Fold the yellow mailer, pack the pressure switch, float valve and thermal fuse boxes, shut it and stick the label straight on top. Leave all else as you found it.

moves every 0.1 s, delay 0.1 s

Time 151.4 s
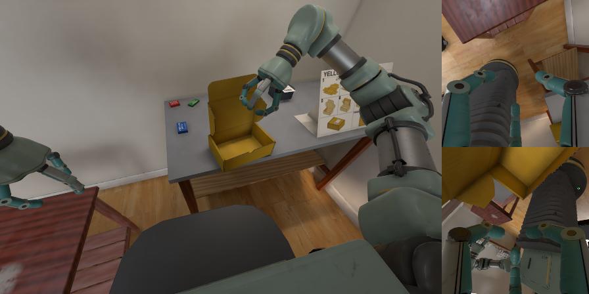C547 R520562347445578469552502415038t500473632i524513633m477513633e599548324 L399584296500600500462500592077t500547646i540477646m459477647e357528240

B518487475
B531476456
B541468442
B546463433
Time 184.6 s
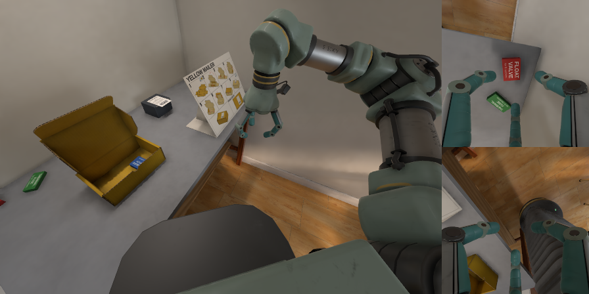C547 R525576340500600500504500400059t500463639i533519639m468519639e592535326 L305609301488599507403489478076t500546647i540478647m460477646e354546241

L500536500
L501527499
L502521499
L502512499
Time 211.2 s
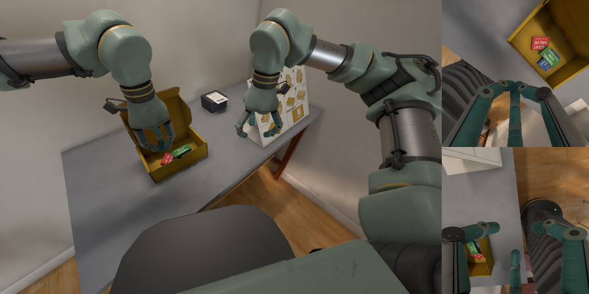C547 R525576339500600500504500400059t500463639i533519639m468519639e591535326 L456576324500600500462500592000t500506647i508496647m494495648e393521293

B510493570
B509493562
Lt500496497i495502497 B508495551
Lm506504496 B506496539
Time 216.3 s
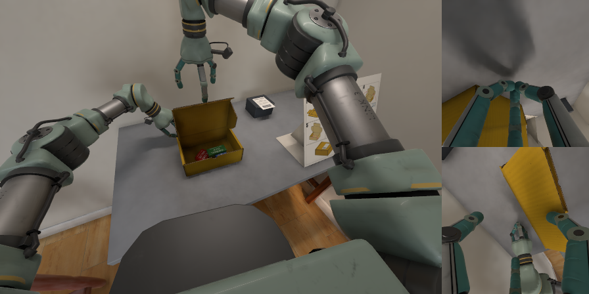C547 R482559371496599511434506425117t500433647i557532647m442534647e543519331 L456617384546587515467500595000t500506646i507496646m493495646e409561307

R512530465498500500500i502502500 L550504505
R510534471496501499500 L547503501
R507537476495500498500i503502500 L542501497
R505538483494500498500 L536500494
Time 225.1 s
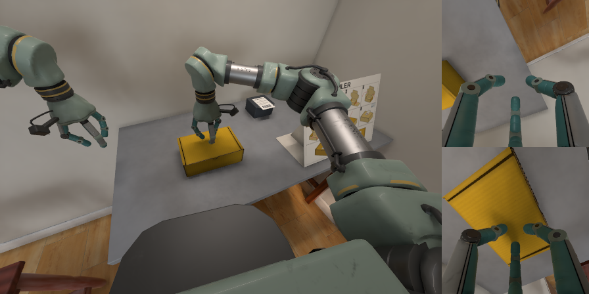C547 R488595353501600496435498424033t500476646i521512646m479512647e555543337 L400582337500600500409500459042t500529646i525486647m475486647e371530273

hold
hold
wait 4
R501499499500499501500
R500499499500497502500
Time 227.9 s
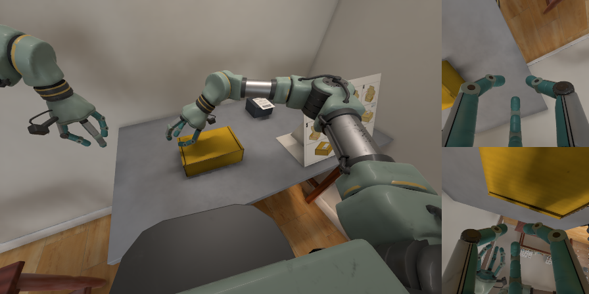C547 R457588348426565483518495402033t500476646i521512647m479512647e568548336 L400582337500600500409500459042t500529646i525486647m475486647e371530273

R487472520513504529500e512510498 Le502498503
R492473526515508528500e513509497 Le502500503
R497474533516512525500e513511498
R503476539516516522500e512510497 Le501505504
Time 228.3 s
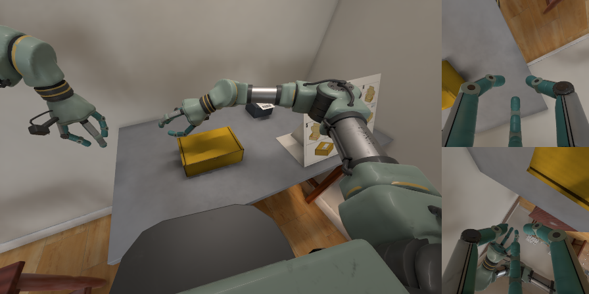C547 R451579356408538495512516402033t500476646i521512647m479512647e573550335 L400582337500600500409500459042t500529646i525486647m475486647e371529273

R510479544517520519500e513511497
R518484547517523516500
R525488550517526512500e512510496 Le502501503
R532492552517528507500e513508496
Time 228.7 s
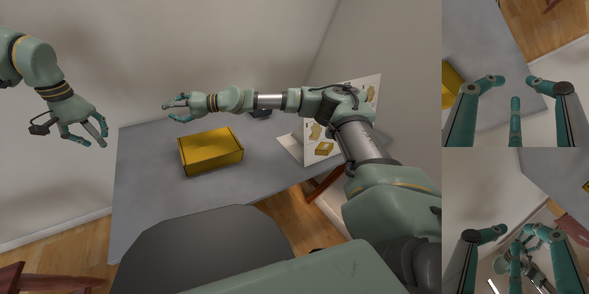C547 R454573370403518519488533406033t500476646i521512647m479512647e576552334 L400582337500600500409500459042t500529646i525486647m475486647e370530273

R538499552516530502500e512508496
R545506551515531498500e511510496
R551511548513531494500e511508496
R556516544512531490500e510509496
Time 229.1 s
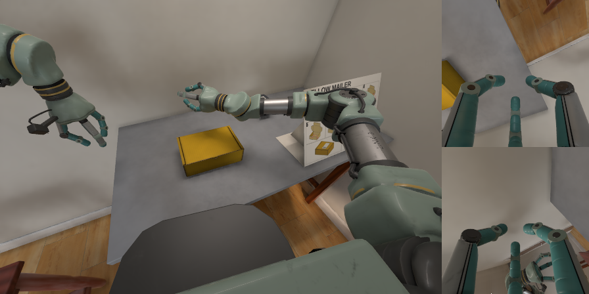C547 R469572392418506556454551427033t500476646i521512647m479512647e582555332 L400582337500600500409500459042t500529646i525486647m475486647e370530273

R560521539510531486500e510507496
R562524533508530483500e509507496
R564526527506529480500e509506496
R564526521504527478500e509504496 L501498499
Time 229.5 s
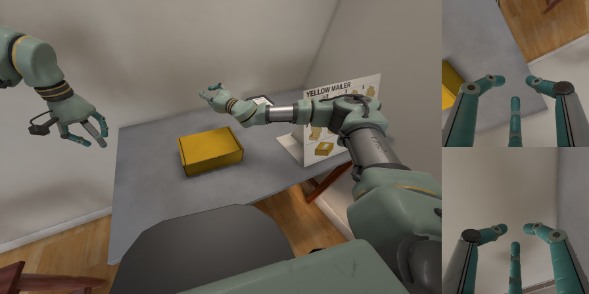C547 R490580406445509583442567453033t500476646i521512647m479512647e586557330 L400582337500600500409500459042t500529646i525486647m475486647e370530273

R564527515502525476500e507503497
R562526510500524475500e506505497
R560524505498522475500
R557523501497520475500
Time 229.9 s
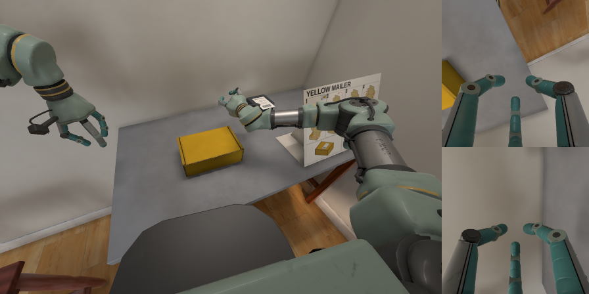C547 R513590412476519595452583471033t500476646i521512647m479512647e590558328 L400582337500600500409500459042t500529646i525486647m475486647e370530273

R554521497496517475500
R549520494495515476500
R545517492494513477500e505505497
R541514492494512479500
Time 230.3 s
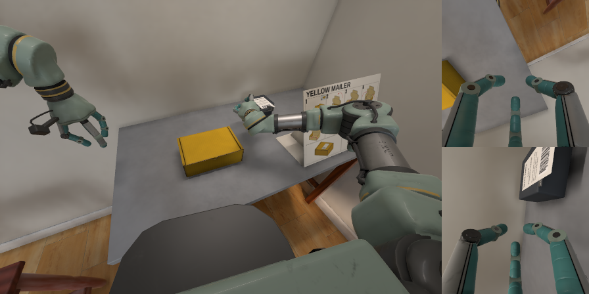C547 R532598411502527596473593474033t500476646i521512647m479512647e592559327 L400582337500600500409500459042t500529646i525486647m475486647e370530273

R536512491494510481500
R531510491495508483500
R526508491495507485500
R522505492496506488500
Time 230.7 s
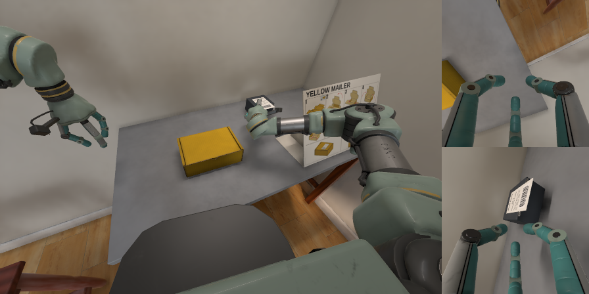C547 R545603408520532593492595469033t500476646i521512647m479512647e594560326 L400582337500600500409500459042t500529646i525486647m475486647e370530273

R517504493496505490500
R513502494497503493500
R508501496498502495500
hold
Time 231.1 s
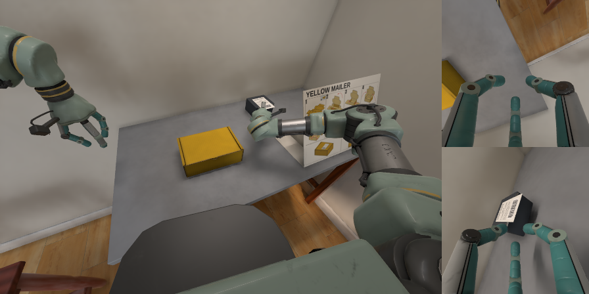C547 R551605406528533590501594465033t500476646i521512647m479512647e595560326 L400582337500600500409500459042t500529646i525486647m475486647e370530273

R502499499
hold
hold
R504503510
R508506520
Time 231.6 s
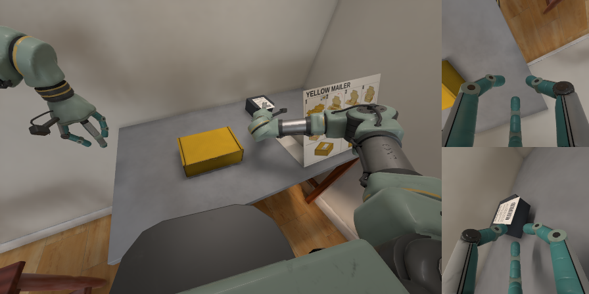C547 R552605406529533590502594465033t500476646i521512647m479512647e595560326 L400582337500600500409500459042t500529646i525486647m475486647e370530273

R510507527
R509505526
R508502523
R506500519t500504500i496498500m504498500
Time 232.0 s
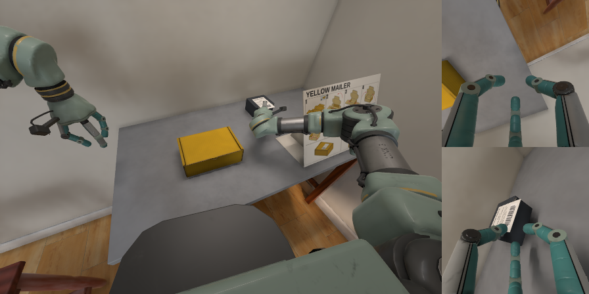C547 R555608414530533590502594465033t500476646i521512647m479512647e593561326 L400582337500600500409500459042t500529646i525486647m475486647e370530273

R504498512t500505500
R502497505i496498500m504497500
Rt500505500i496497500m505497500
R501496499t500505500i496497500
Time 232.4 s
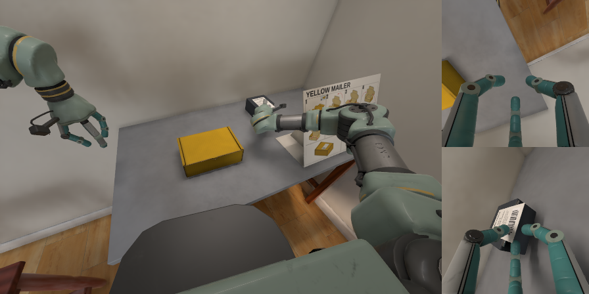C547 R557608419530533590502594465024t500480646i517510647m482510647e591561327 L400582337500600500409500459042t500529646i525486647m475486647e370530273

Rt500505500i496497500m505498500
Rt500505500i495498500m505497500
Rt500505500i495498500m505497500
Rt500505500i495498500m505497500
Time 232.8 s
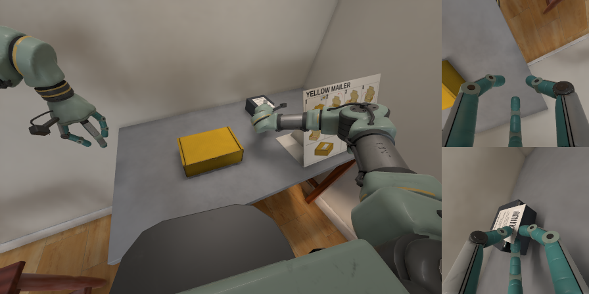C547 R557608419529533590502594465014t500486646i513507647m487508647e592560327 L400582337500600500409500459042t500529646i525486647m475486647e370530273

Rt500505500i495497500m505497500
Rt500505500i495497500m505497500
Rt500499500i495496500m505497500
R499498499t500503498i495496497m504497497
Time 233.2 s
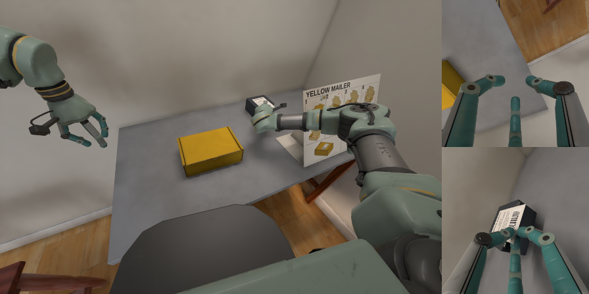C547 R557608419529533590502594465004t500491647i509506648m492505648e592560327 L400582337500600500409500459042t500529646i525486647m475486647e370530273

R498492494t500509495i490493493m509494493
R496484488t500515492i484491488m514492489
R494475480t500515492
R492466474i485491489m515492490
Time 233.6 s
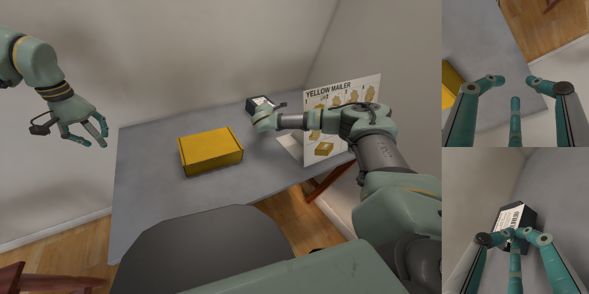C547 R556605417529533590502594465000t500491646i506504646m495503645e593559326 L400582337500600500409500459042t500529646i525486647m475486647e370530272

R493458475t500513493
R494455479499500500500
R496467487
R498482493
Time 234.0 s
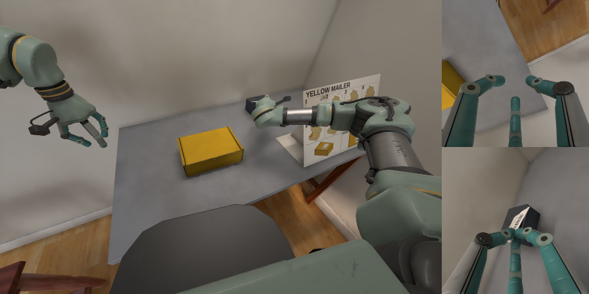C547 R554591410529533590502593465000t500492646i506504646m495503645e597553325 L400582337500600500409500459042t500529646i525486647m475486647e370530273

hold
R500498499
hold
hold
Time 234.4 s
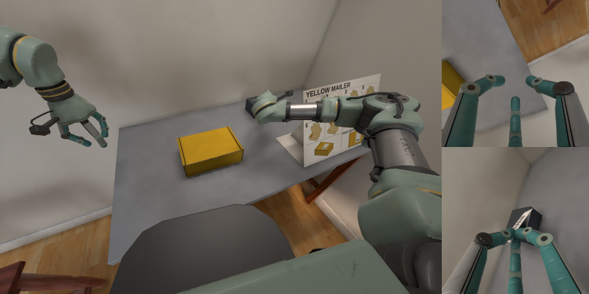C547 R553589409529534589502593464000t500492646i506504646m495503645e597552324 L400582337500600500409500459042t500529646i525486647m475486647e370530273

hold
hold
R499499499
hold
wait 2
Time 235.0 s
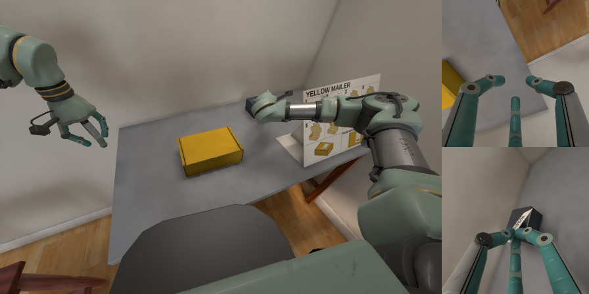C547 R553589409529534589502593464000t500492646i506504646m495503645e597552325 L400582337500600500409500459042t500529646i525486647m475486647e370530273

R480498489501497500500e490498506 Le502501503
R459498478501494500500e482500510
R440498469502491500500e472502515
R437497468501491500500e468505516
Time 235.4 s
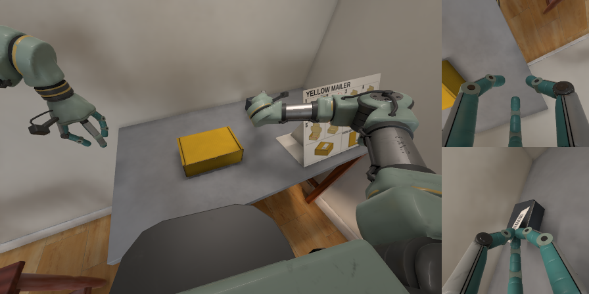C547 R545588405525533591504594465000t500492646i506504646m495503645e594551326 L400582337500600500409500459042t500529646i525486647m475486647e370530273

R438497468502491500500e465505516
R439498469501492500500e462505516
R439498468501492500500
R439497469501491500500
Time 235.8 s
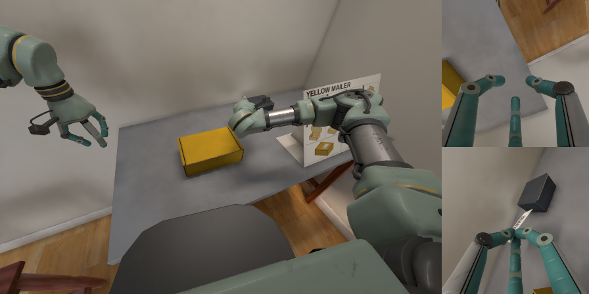C547 R520588393514531594508594467000t500492646i506504646m495503645e580553333 L400582337500600500409500459042t500529646i525486647m475486647e370530273

R439498468502491500500
R439498468502491500500
R439498468502491500500e448508508
R439497468501491501500e448505506
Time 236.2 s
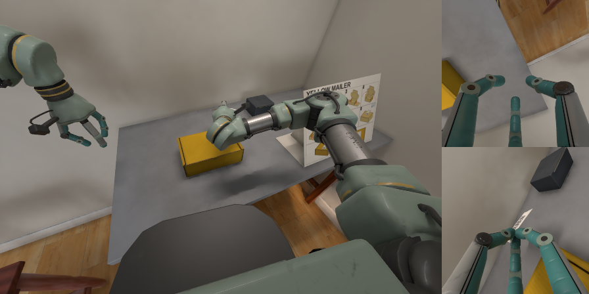C547 R501588384505530595511595470000t500492646i506504646m495503645e568556336 L400582337500600500409500459042t500529646i525486647m475486647e371530273

R440498469501491500500
R440499468501491500500
R440498469501491500500
R439497468502491501500
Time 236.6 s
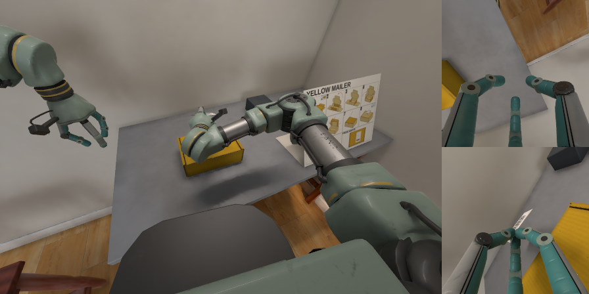C547 R479587374495529596514595472000t500492646i506504646m495503645e550559338 L400582337500600500409500459042t500529646i525486647m475486647e371530273

R440498468502491501500
R440497468502491500500
R440497468501491500500e448498488
R440497468501491500500e447494485
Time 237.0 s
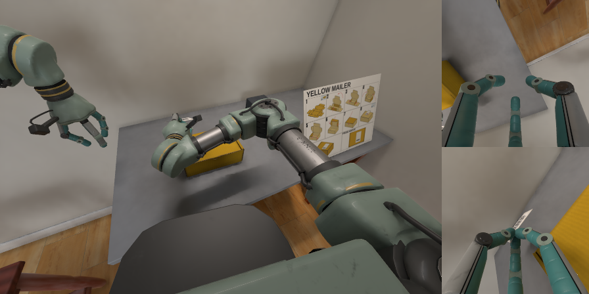C547 R455587362484527595517596476000t500492646i506504646m495503645e527562335 L400582337500600500409500459042t500529646i525486647m475486647e371530273

R440498468501491500500
R444497470502491500500
R462497479
R482498488
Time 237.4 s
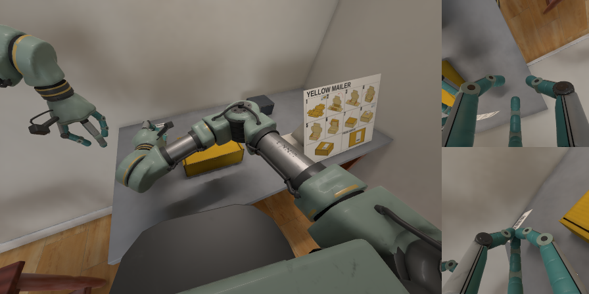C547 R436587353475525594519596479000t500492646i506504646m495503645e514560330 L401582337500600500409500459042t500529646i525486647m475486647e371530273

hold
R502499499500499501500
hold
hold
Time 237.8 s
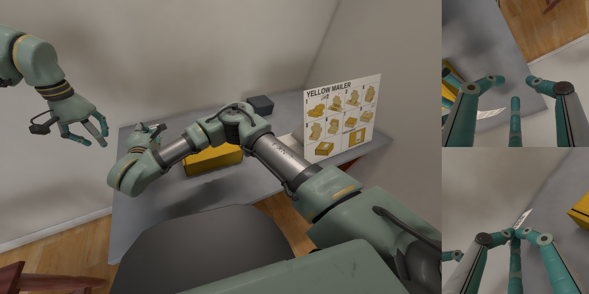C547 R433587352474525593519596480000t500492646i506504646m495503645e510560328 L401582337500600500409500459042t500529646i525486647m475486647e371530273

hold
hold
hold
R503498499
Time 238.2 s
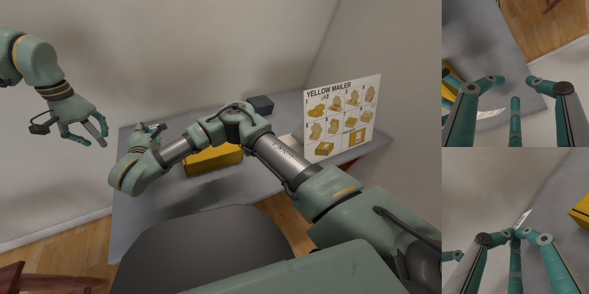C547 R433587352473525593519596480000t500492646i506504646m495503645e510560329 L401582337500600500409500459042t500529646i525486647m475486647e371530273

hold
hold
R502499498
hold
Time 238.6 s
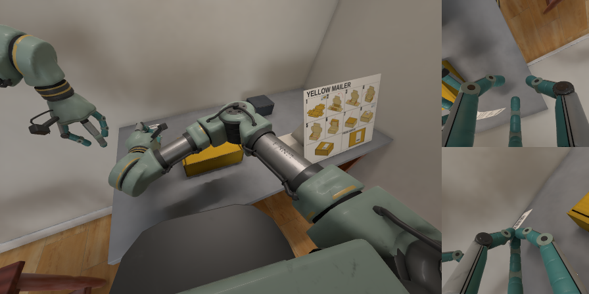C547 R434586352473525593519596480000t500492646i506504646m495503645e511560329 L401582337500600500409500459042t500529646i525486647m475486647e371530273

hold
hold
B499501497
B497504488
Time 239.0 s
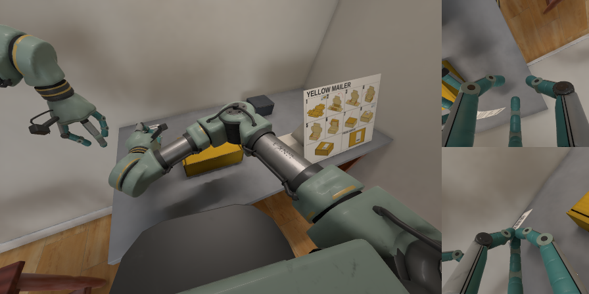C547 R434587352473525593519596480000t500492646i506504646m495503645e511560329 L401582337500600500409500459042t500529646i525486647m475486647e371530273

B493508474
B490513459
B487517446
B485521435
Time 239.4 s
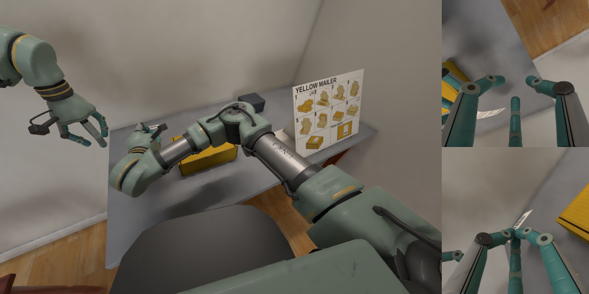C547 R434587351473525593519596480000t500492646i506504646m495503645e509560329 L400582336500600500409500459042t500529646i525486647m475486647e370530271

B483524426
B481526420
B481526418
B481526418
